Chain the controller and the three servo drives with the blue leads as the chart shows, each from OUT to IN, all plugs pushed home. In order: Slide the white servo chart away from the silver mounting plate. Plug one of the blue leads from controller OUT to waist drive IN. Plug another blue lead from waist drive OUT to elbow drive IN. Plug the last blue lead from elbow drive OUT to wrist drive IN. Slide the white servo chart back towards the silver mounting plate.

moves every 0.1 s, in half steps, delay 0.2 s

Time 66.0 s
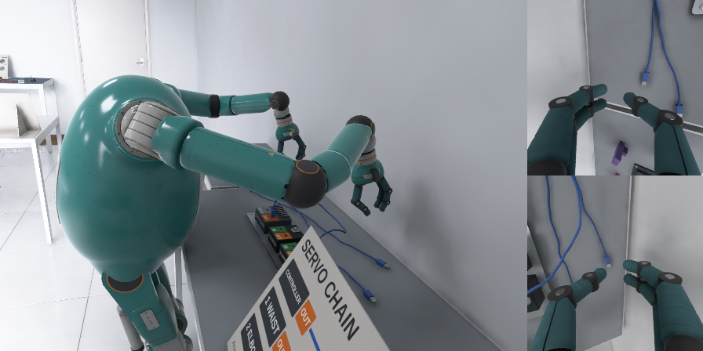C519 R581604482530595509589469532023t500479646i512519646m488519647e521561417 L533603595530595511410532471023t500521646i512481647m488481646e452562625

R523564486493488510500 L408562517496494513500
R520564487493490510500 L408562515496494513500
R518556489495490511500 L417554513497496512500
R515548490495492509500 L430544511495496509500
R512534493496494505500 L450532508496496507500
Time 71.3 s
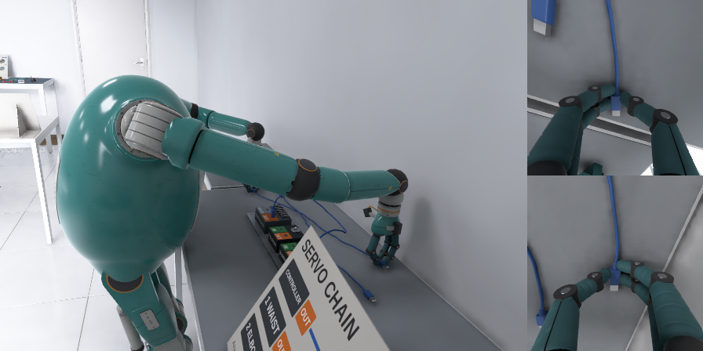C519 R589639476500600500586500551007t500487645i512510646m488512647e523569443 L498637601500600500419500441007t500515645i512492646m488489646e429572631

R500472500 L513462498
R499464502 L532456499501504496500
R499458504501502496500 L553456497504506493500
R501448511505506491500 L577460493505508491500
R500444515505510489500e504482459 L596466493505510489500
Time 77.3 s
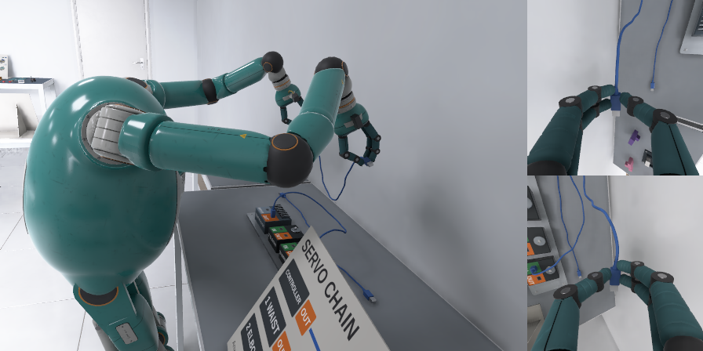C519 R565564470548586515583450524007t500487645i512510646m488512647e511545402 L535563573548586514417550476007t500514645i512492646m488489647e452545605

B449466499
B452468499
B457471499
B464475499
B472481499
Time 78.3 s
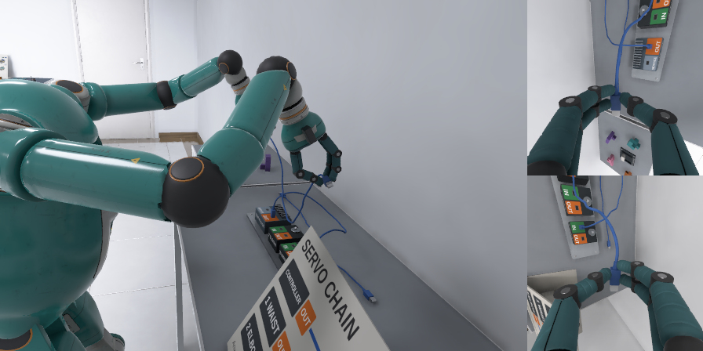C519 R535563433549586514583449523007t500487645i512510646m488512647e479545364 L505563536549586514417551477007t500514645i512492646m488489647e422545567

hold
hold
L500500500
hold
hold
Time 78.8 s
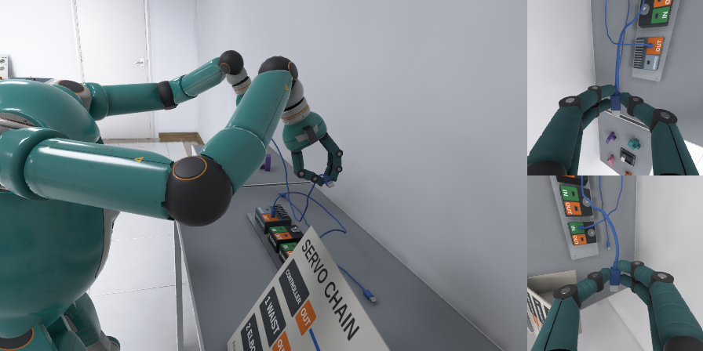C519 R535563434548586514583449524007t500487645i512510646m488512647e479545364 L506563537549586514417551477007t500514645i512492646m488489647e422545567

hold
hold
hold
hold
hold
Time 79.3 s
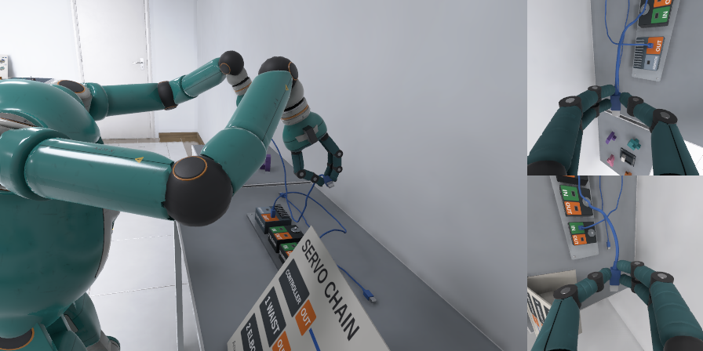C519 R535563434548586514583450524007t500487645i512510646m488512647e479545364 L506563537549586514417550477007t500514645i512492646m488489647e422545567

hold
hold
hold
hold
hold
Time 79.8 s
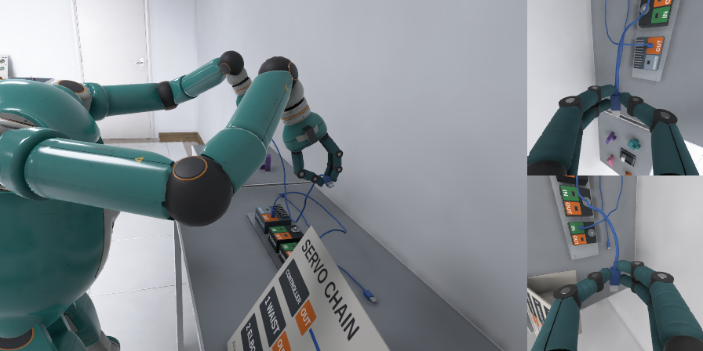C519 R535564434548586514583450524007t500487645i512510646m488512647e479545364 L506563537549586514417550477007t500514645i512492646m488489647e422545567

hold
hold
R498502499504502499500 L499502498497498495500
R498504499511506497500 L498504493493494490500
R496506499521512493500 L497506487486488484500
R492506500530516490500 L497508481480482476500
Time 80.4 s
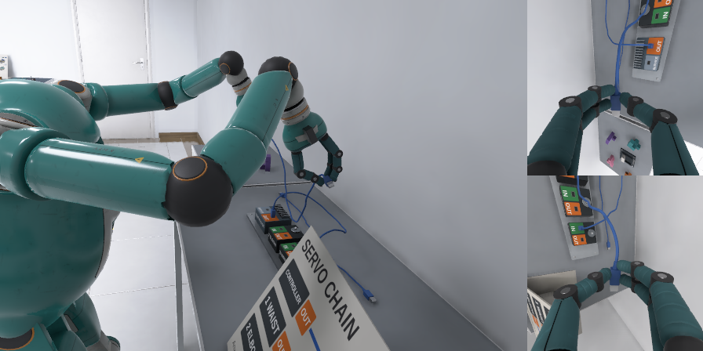C519 R535564434549586515583449523007t500487645i512510646m488512647e479546364 L506564537550586513418551476007t500514645i512492646m488489647e422545567

R490510499537522488500 L496512476473478470500
R490512499544524485500 L495512472470476465500
R489512501546524486500 L496514470469474462500
R489512501544526485500 L496514470470474460500
R489514501544526485500 L496514470469474462500
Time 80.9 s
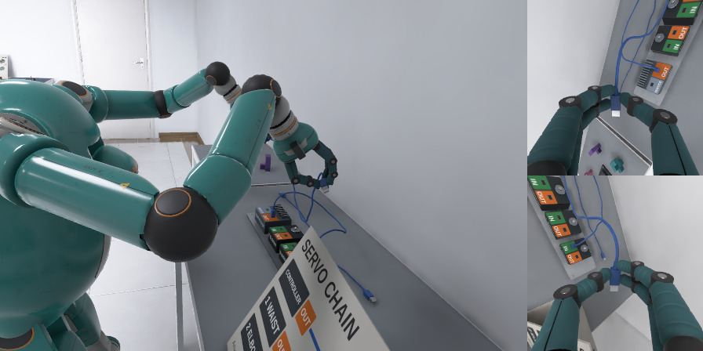C519 R534566434560574529579439493007t500487645i512510646m488512647e474555354 L506566532567574508437561452007t500514645i512492646m488489647e416555571

R489514503546526486500 L496514470469474462500
R489514501546526486500 L499514468469474462500
R491514502544524483500 L499514468469474462500
R493520504544524483500 L499520466469474462500e496580463
R493528504544526485500 L504532464471474463500e497584451
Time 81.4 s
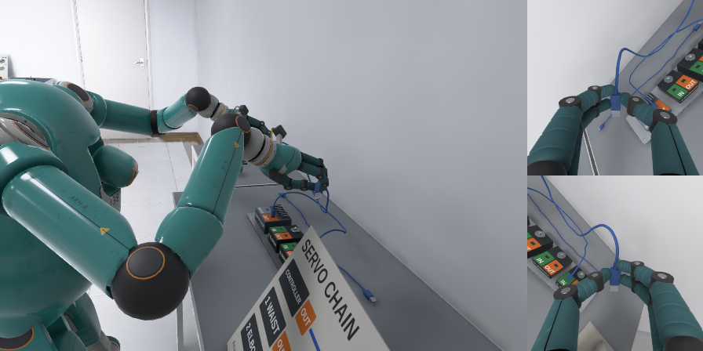C519 R531569435577551538563441450007t500487645i512510646m488512647e466571348 L505569524587549510475559423007t500514645i512492646m488489647e411572569

R496546505541524487500 L509548459474476466500
R500564508539522486500e439600531 L515562454476478468500
R504588509535522487500e427604538 L522582450477480471500
R507600512535522487500e416604549 L525592449478482473500
R509608513532520488500e408596559 L527596447480482474500
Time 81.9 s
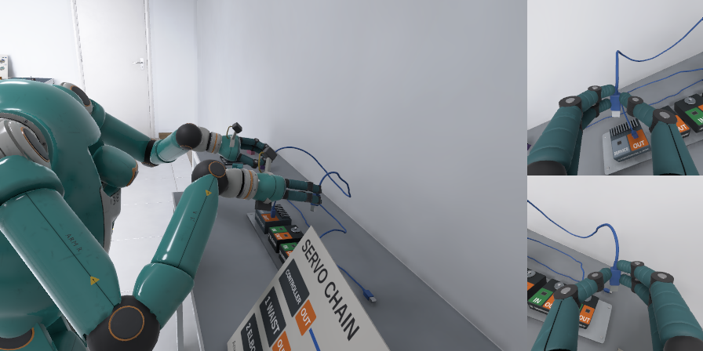C519 R530579436591525534542460418007t500487645i512510646m488512647e454596353 L508579514595524521510539409007t500514645i512492646m488488647e409596555

R509606513530518488500e411582566 L527594449482484474500
R511598511524514490500e424562564 L526588458485486479500
R513586512519512493500e442544558 L525578470488490484500
R514564508512508495500 L521560483493494490500e495520453
R513550506 L516548494497498495500e490518462
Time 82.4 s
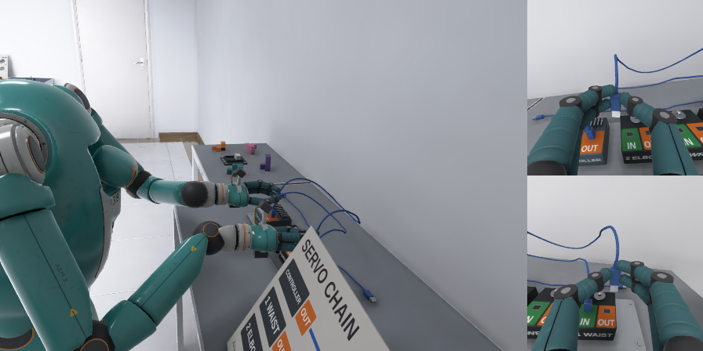C519 R533606439597508523524482404007t500487645i512510646m488512647e432619368 L515605502594508534532518407006t500514645i512493646m488488647e406613531

R510530503 L511530499e492510477
R508516502 L508518502500500500500
R504508501
L502504501
hold
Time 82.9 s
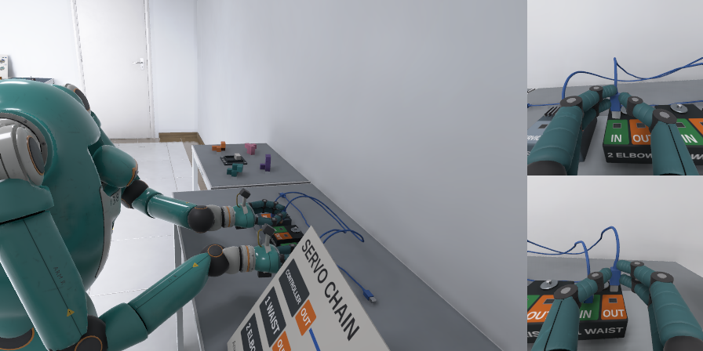C519 R535617440598504519520487403007t500487645i512510646m488512647e428622375 L519616500593504536535513407005t500513645i512494645m488488647e404617523

L500500500
hold
hold
hold
hold
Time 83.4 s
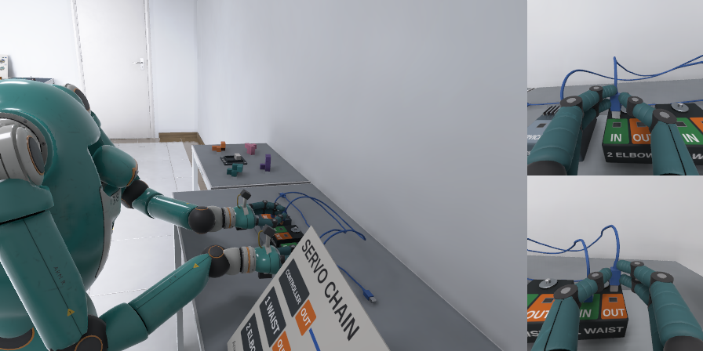C519 R536618441598505519520487403007t500487645i512510646m488512647e428622375 L519616500593504536535513407005t500513645i512494645m488488647e404617523

hold
R502498499
hold
R500498500
hold
hold
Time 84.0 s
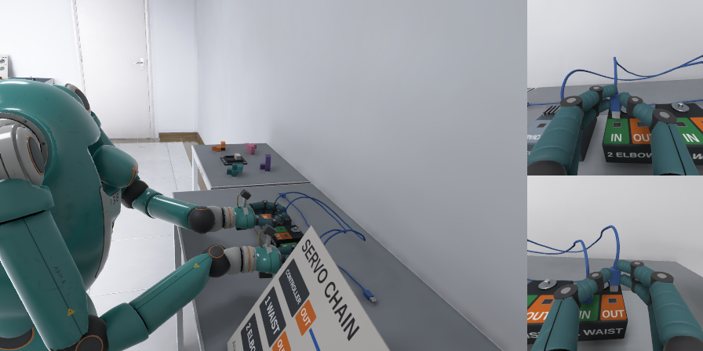C519 R536617440598504519520487403007t500487645i512510646m488512647e428622375 L519616500593504536535513407005t500513645i512494645m488488647e404617523

hold
R500504500 L500504500499496498500
R500510500 L502508501497494497500
R500512500 L502510501497494497500
R500512500498498499500 L501510502497494497500
R500512500 L501512502495494496500
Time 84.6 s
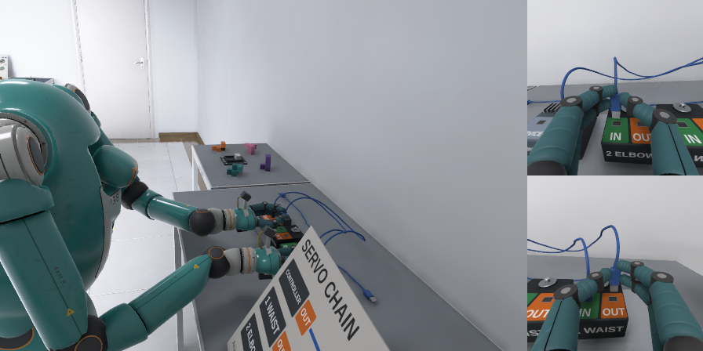C519 R536619441598505520520487403007t500487645i512510646m488512647e427622375 L519617500592504539538512408005t500513645i512494645m488488647e405617521

R500512500498500499500e486508513 L502512501497494497500
R499510502e482510520 L502510501497494497500
R500512500498500499500e483508516 L502510501
R500510500 L502510501
R501512498 L500512500
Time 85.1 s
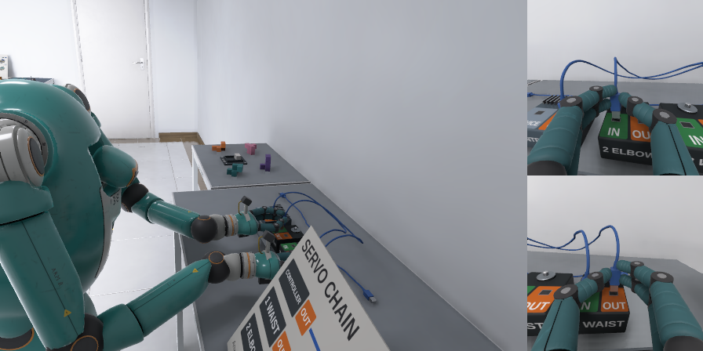C519 R536622441598504520521485403007t500487645i512510646m488512647e425624377 L520621501590503543543507410005t500513645i512494645m488488647e405618518

R500512500 L500512500
R500514500e487506515 L500516500
R500514500e482508518 L499518502e493508490
R502516499e485508517 L499518502e489510487
hold
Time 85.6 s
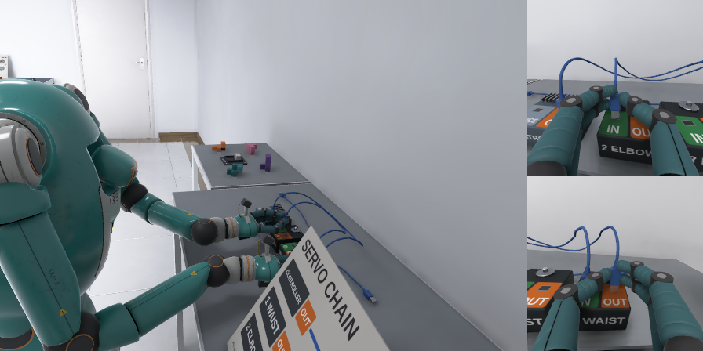C519 R535624441598504520521485403007t500487645i512510646m488512647e422624380 L520622501590502543543507410005t500513645i512494645m488488647e405617517

R502500501500500500500e504498495 L502500501499500502500
Re507498491
hold
hold
hold
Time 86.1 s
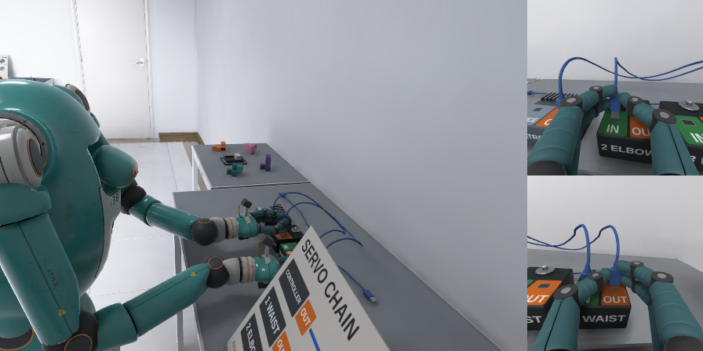C519 R535624441598504520521485403006t500487645i512510646m488512647e421625381 L520622501590502544543507410005t500513645i512494645m488488647e404618515

hold
R502498501t500517492i500489495m500486494
Rt500518491i500488494m500485493
hold
R502502501i500488495 L499502502
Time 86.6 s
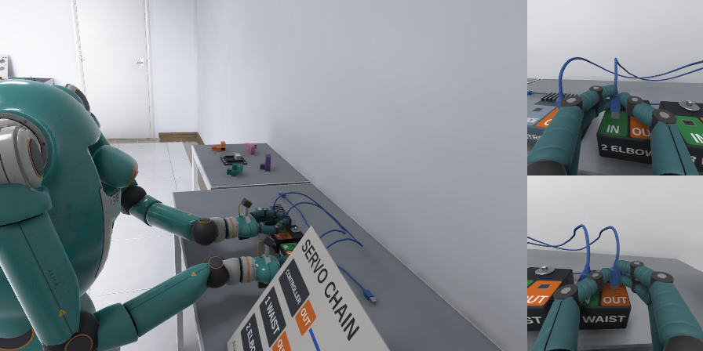C519 R535624441598504520521485403006t500487645i512510646m488512647e421625381 L520622501590502544543507410005t500513645i512494645m488488647e404618515

R500508500
R498516499
R499522498t500516492i500490495m500486494e486504513
R499528498t500518491i500488495m500484494e482506518 L502502501499500502500
R499530498e482506520
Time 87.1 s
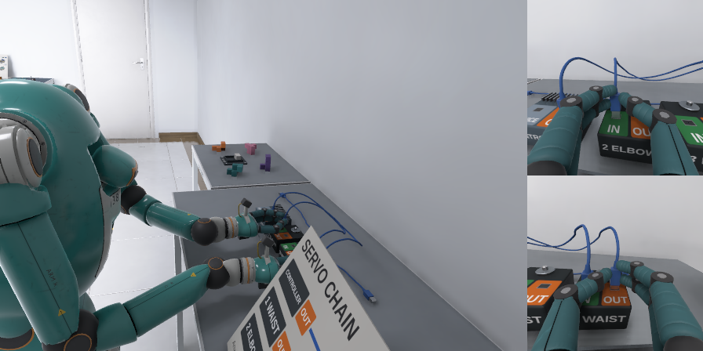C519 R535624441598502521521484403006t500488645i512510646m488513646e421625382 L520622501590502544543507410005t500513645i512494645m488488647e404618515

R501530498e485506517
Re491504510
R503526497
R503516497
R503508497
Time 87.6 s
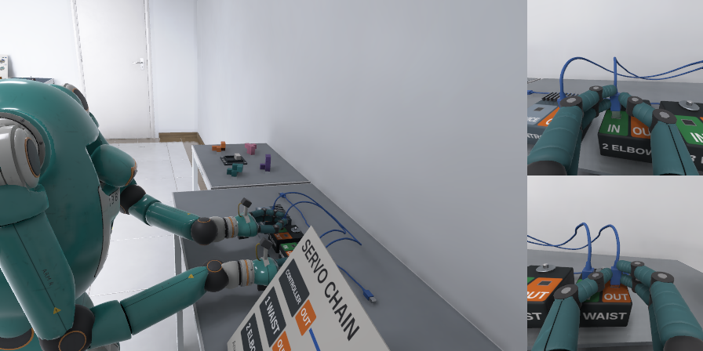C519 R535625441598501521521484403006t500488645i512510645m488513647e417626386 L519622501590503544544507410005t500513645i512494645m488488647e404618515

hold
hold
R502514499
R502520499
R502524499
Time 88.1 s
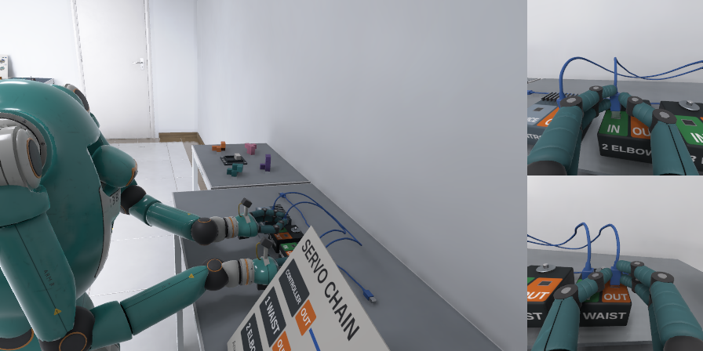C519 R535625441598502521521484403006t500488645i512510645m488513647e418626385 L520622501590503544544507410005t500513645i512494645m488488647e404618515

R502528499
R503532497 L502502501
R503534497e490502512
R503534497e490504512
Re494502507
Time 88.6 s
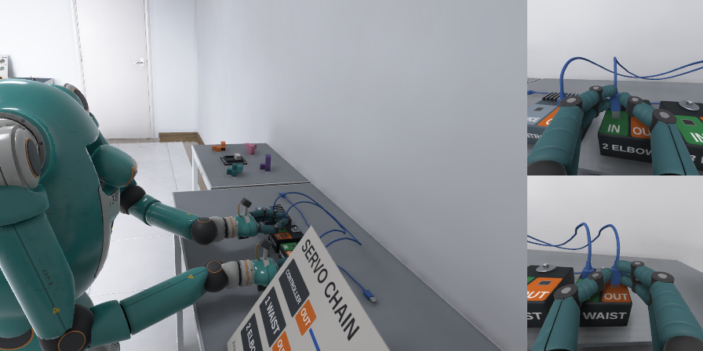C519 R535626441598501521521484403006t500488645i512510645m488513647e417626386 L519622501590503544544507410005t500513645i512494645m488488647e404618515

R502514499e497502503
R502502499e501500496
R502500499e504500495
Re503498497
hold
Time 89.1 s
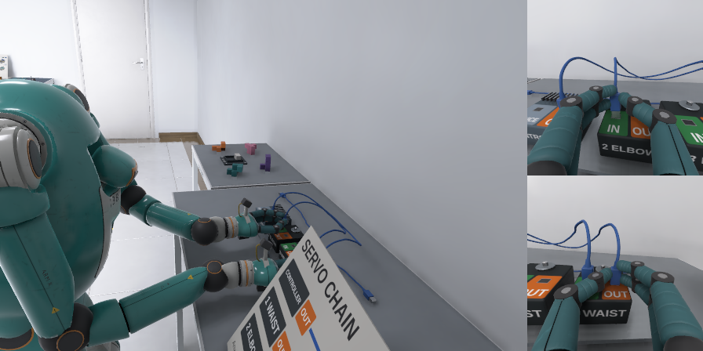C519 R535626441598503521521485403006t500488645i512510645m488513647e416627388 L520622501590503544543507410005t500513645i512494645m488488647e404618515

R502502499499500502500
hold
hold
L500510500
L498518499
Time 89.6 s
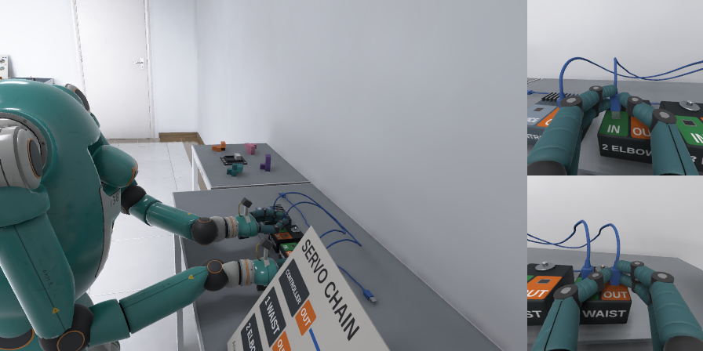C519 R535626441598504521521485403006t500488645i512510645m488512647e416627387 L520622501590503544544507410005t500513645i512494645m488488647e404618515

L498524499e488508484
L496528499e480514474
L496532499e479514471
L498528499499500502500e480512474
Rt500516493i500490496m500486494 L498528501e486508482
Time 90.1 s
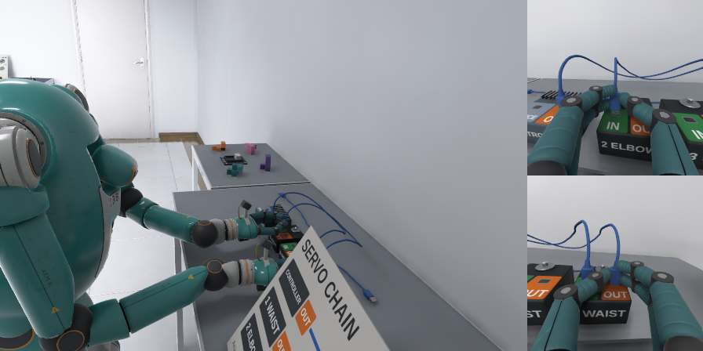C519 R535626441598504521521485403006t500488645i512510645m488512647e416626387 L519623501590501544544507410005t500513645i512494645m488488647e403619512

Rt500518491i500488495m500484493
Rt500513494i500492497m500488495 L499514502
Rm500489495 L499504502
Rt500515493i500491496m500487494
Rt500517492i500490496m500486494 L501504502
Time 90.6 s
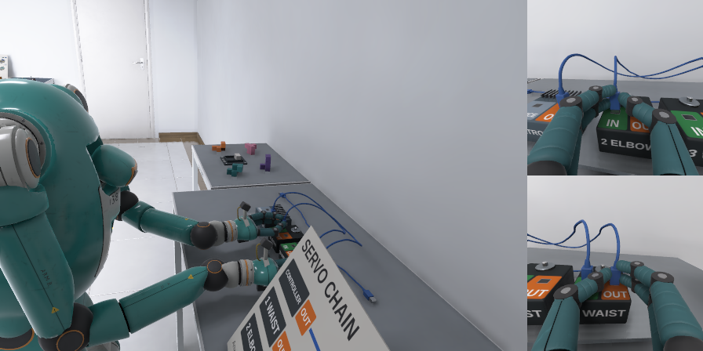C519 R535626441598504521521485403007t500487645i512510645m488512647e416626387 L519624500590501544544507410005t500513645i512493645m488487647e400621509

Rt500519491i500488495m500484493
hold
hold
L503512503
L503520503
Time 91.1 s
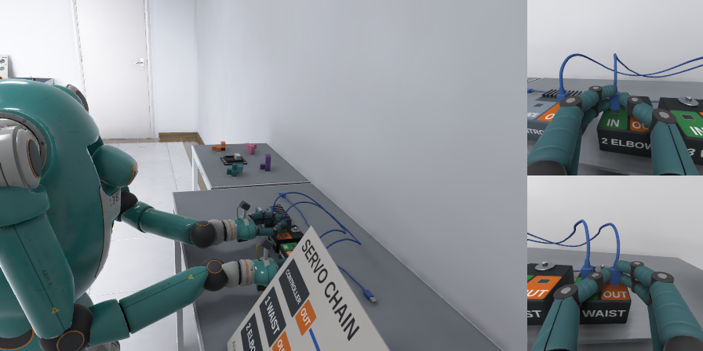C519 R535626441598504521521485403006t500487645i512509645m488512647e416626387 L519624500590502544544507410005t500513645i512493645m488487647e400621509

L503526503
L501530502e494506486
L501532502e485510471
Rt500516492i500490496m500486494 L503536503e483510466
Rt500514494i500492497m500488495 L503536503e488506476
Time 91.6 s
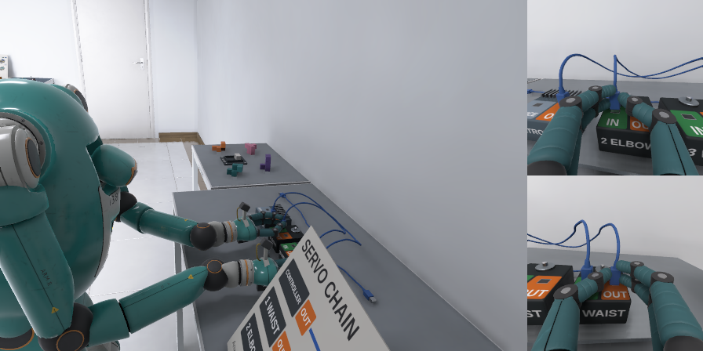C519 R535626441598504521521485403006t500487645i512509645m488512647e416626387 L519624500590500544544507410005t500512645i512493645m488487647e400621508

Rt500516492i500490496m500487494 L503528505
Rt500518492i500489496m500485494 L505516505
Rt500519491i500488495m500484493 L505504505
R504502501 L505502505
hold
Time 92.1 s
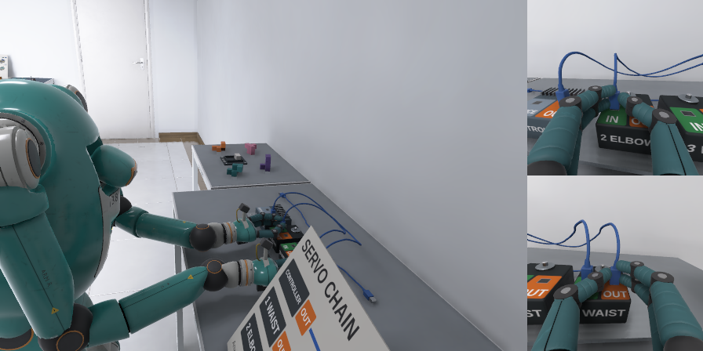C519 R535626441598504521521485403007t500487645i512509645m488512647e416626387 L518625500590501544544507410005t500512645i512493645m488487647e397622503

hold
R504500499t500518491i500489495m500485493 L505500505i500512495
R504498499t500512494i500493497m500490495 Lt500488494i500506497m500512495
R502496501t500501498i500503500m500499498 L505500504t500499498i500496500m500502498
Rt500494500i500509502m500506500 L505500504t500507500i500489501m500495499
R502498501t500493501i500510502m500507500 Lt500508501i500487502m500494499
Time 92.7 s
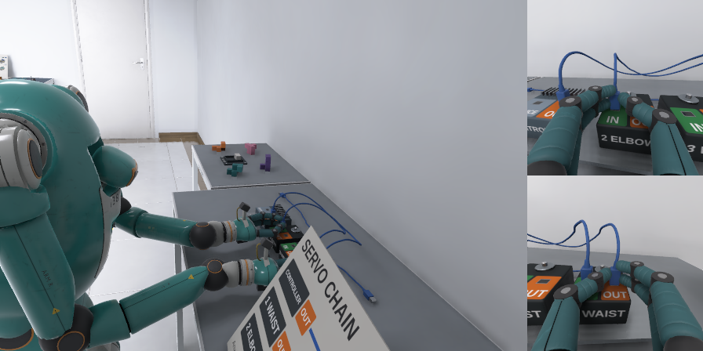C519 R535626441598504520521485403007t500487645i512509645m488512647e416627387 L518625500590502544543507410005t500513645i512493645m488487647e396623502

Rt500493501i500509502m500507501 Lt500508501i500486503m500494500
Rt500497500i500504500m500503500 Lt500503501i500494502m500497501
Ri500501500 Li500499500
Rt500499500 Lt500499500i500501500
hold
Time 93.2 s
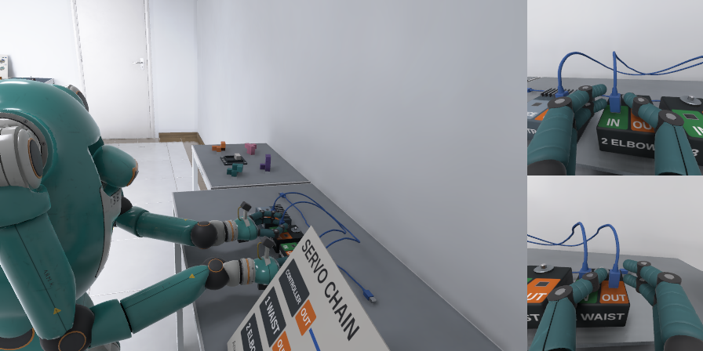C519 R535625440598504520521485403022t500480645i512520647m488519647e417626387 L519625501590502544544507410024t500521645i512479647m488481647e397622502

Rt500499501 Li500501500
hold
R499504502
R499506502 L500506500
hold
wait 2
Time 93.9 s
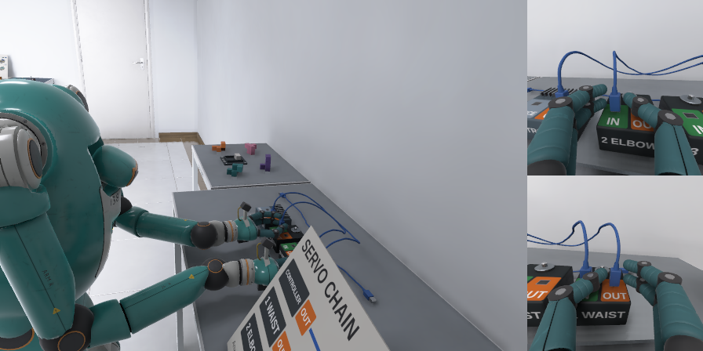C519 R535626441598504521521485403021t500481645i512519647m488519646e416626387 L519625501590503544543507410023t500520645i512481647m488481647e397622502

L499502502501504504500
Rt500498501 L498500501500508506500
L498500501501512511500
L500500500501516513500
L500502500501514513500
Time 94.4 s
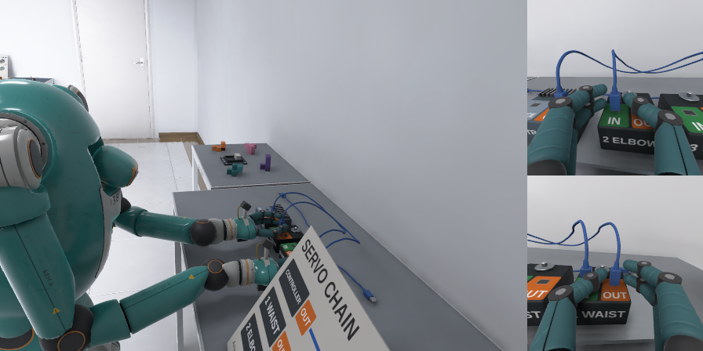C519 R535626441598504521521485403022t500481646i512519647m488519646e416626387 L519625501591505540540509409023t500520645i512481647m488481647e396623503

Rt500497500 L500502500502510509500
L500500500501506504500
L500500500
hold
hold
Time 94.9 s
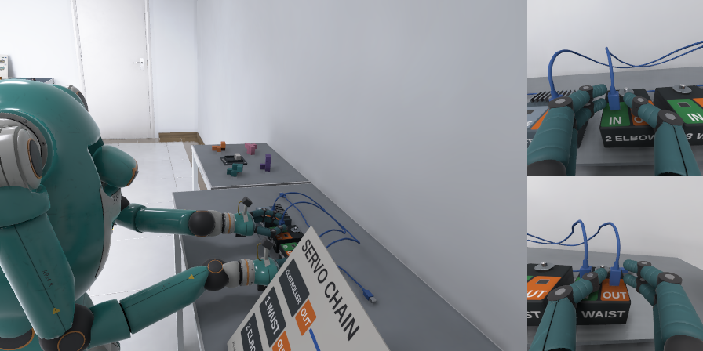C519 R535626441598504521521485403022t500480645i512519647m488519646e416626387 L519625500594512531530512405023t500520645i512481647m488481647e394623507

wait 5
Lt500495500i500505500m500506499
hold
Lt500495500i500505500m500506500
Lt500495500i500505500m500505500
Rt500497501 Lt500495500i500500499m500505500
L502500501t500497499i500503499m500503499
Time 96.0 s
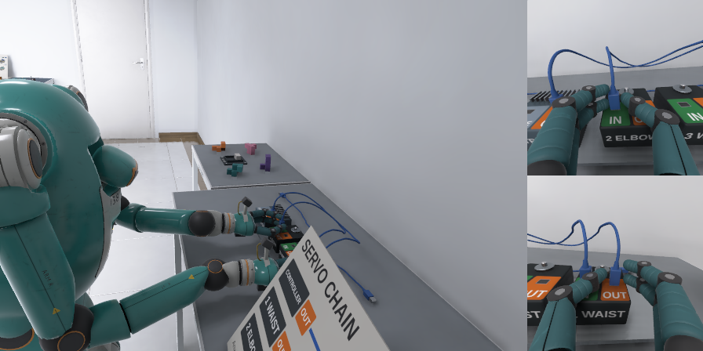C519 R535626441598504521521485403022t500480645i512519647m488519646e416626387 L519625500594512531530512405014t500516645i512485647m488486647e394624507

Lt500491496i500508497m500508497
Lt500484492i500514495m500513494
L500500500
Lm500514494
Li500512495
Lt500484492i500513495m500514494
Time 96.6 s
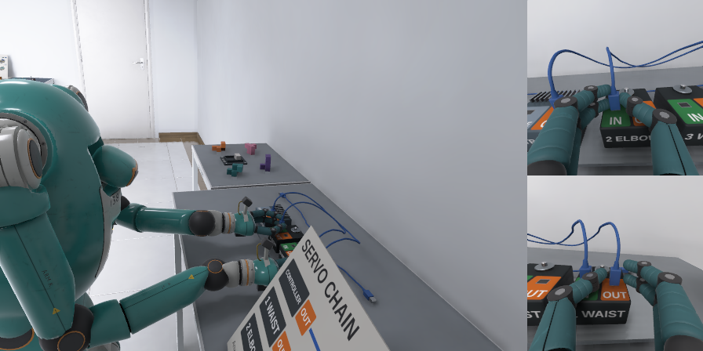C519 R535626441598504521521485403022t500480645i512519647m488519646e416626387 L519625500594512531530512405008t500513645i512487646m488487647e394623507

hold
Rt500497501 Lt500483492m500515494
hold
Li500514495
hold
L500504500
L500512500
L500518500
L500526500
L500530500
L499534502
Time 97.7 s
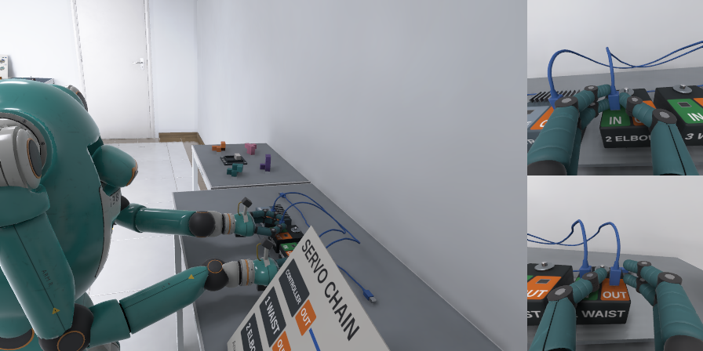C519 R535626441598504521521485403022t500480646i512519647m488519646e416626387 L519626500594511531530512405008t500512645i512487646m488487647e394623507

L499536502
hold
L499528502
L499518504
L499514504
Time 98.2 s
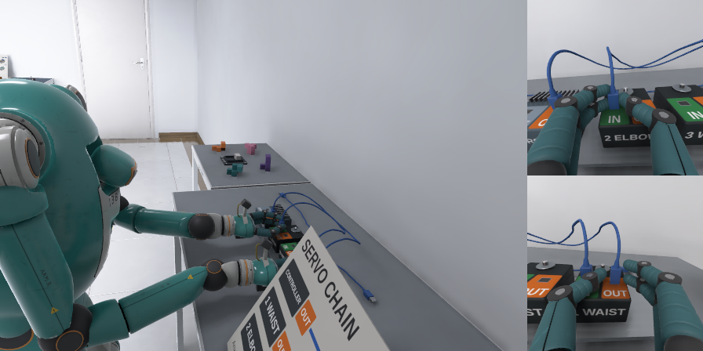C519 R534626441598504521521485403023t500479646i512519647m488519646e416626387 L519626500595509531530513405008t500512645i512486647m488487647e394623507

hold
Rt500498500 L499514502
hold
Rt500499500
L499514502t500491496i500508497m500508497
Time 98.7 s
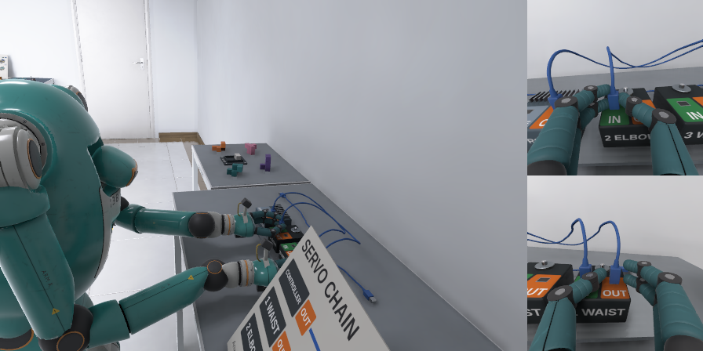C519 R535626440598504521521485403023t500479646i512519647m488519646e416627387 L519626500594511531530513405008t500512645i512487647m488487647e394624507

L501510502t500499500i500500501m500501500
R498500499 L499508502t500502500i500498500m500499500
R494500498 L499504502t500503500i500497500m500497500
R485500496t500499501 L494502500t500503499i500497499m500496499
R473496492498498501500 L484498498t500505500i500496500m500495500
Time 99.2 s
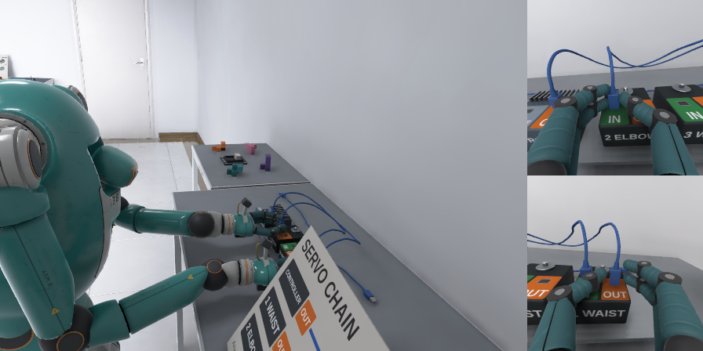C519 R534626440598504521521485403023t500479645i512519647m488519646e416627387 L519626500594512531530512405012t500514645i512484647m488485647e394624507

R468482487491496504500t500501500 L471490498501502502500i500497500m500495500e478506512
R468466483483490508500 L461480499506506508500i500498500m500498500e472506525
R471452486476484512500 L459466505512512516500e475502545
R475440487467478516500 L459452513518518524500m500501500e489494570
R479430488460472518500 L461438520522524531500t500501501e511482594
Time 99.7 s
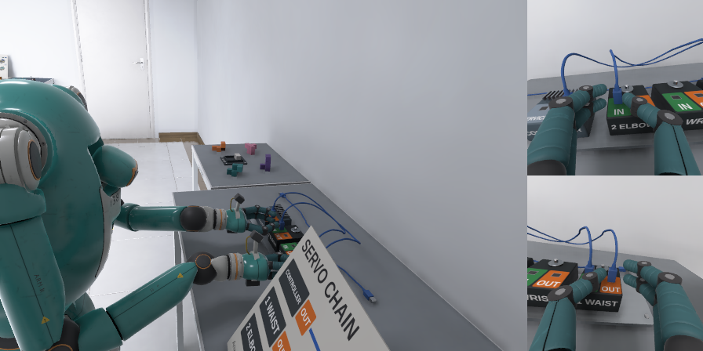C519 R527620438596510525527477406023t500479646i512519647m488519646e415626376 L512622500595515529526516405022t500519645i512481647m488480647e389625509

R482430489455470520500 L464428525527528539500i500501500e534464607
R490436491453470520500 L469430531530530542500t500501500e550448610
R498446491455470520500 L475436537530530542500e558434604
R508464494454472522500 L485454546530530542500e558426595
R518474495455472520500 L496466553530532542500
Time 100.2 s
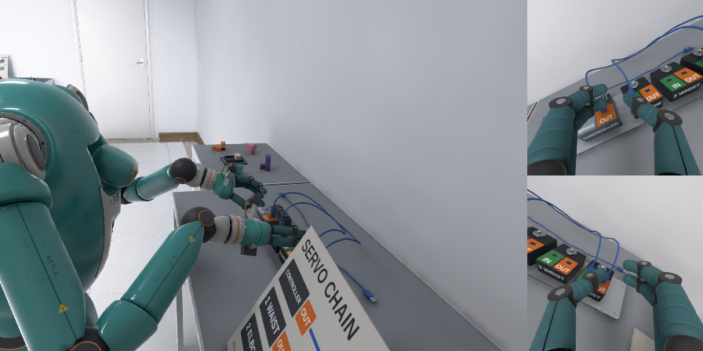C519 R523603435584537539553452430023t500479646i512519647m488519646e441604349 L503605505591539512494541409022t500520646i512481647m488481647e393618533

R524484496455470520500 L504478561530532542500
R526486497455470520500 L509484563530530542500
R528488497457472521500 L511488563530530542500
R528490497457472521500 L511490563530530542500
R528490497455472520500 L509490563530530542500
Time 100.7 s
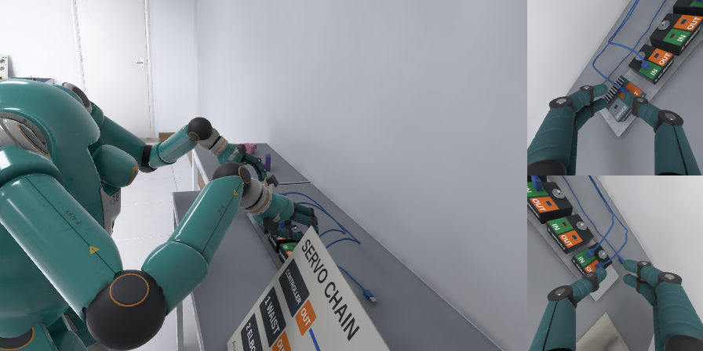C519 R527597433564567537577443471023t500479646i512519647m488519646e461577344 L502598519573569503452554431022t500520645i512481647m488481647e406597555

R525490499455472520500 L510490561530530542500
R523492500457472519500 L509490557527528539500
R521492500462476516500 L509492550524526534500
R516494500471482513500 L508494540520520526500
R512496501481486509500 L505496528514514518500
